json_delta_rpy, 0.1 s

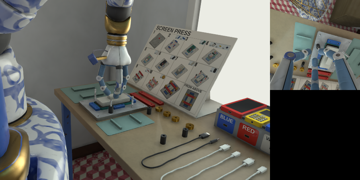R 239 -308 87, -1 2 -100, 100 -1 -1, 24, tips 0 -20 146, 17 9 147, -18 10 147. Base. Camera -441 -117 359, 88 -33 -35, -33 -94 6

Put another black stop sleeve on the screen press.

{"arm": {"position": {"x": -19.7, "y": -10.5, "z": -3.6}, "rotation": {"roll": -0.1, "pitch": 0.0, "yaw": -1.1}, "grip": 0.16}}
